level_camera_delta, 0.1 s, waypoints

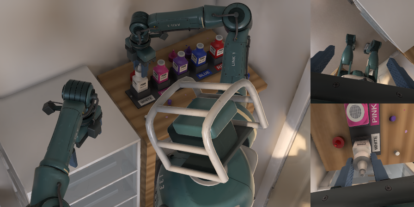R -14 1214 1168, 1 100 0, 62 -1 -79, 35. L -152 1062 741, 0 100 0, 45 0 89, 110. Base. Camera 1336, 2 77 64, 100 -3 0

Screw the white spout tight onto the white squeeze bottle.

R499503500501606501489 L500500501 B500500500
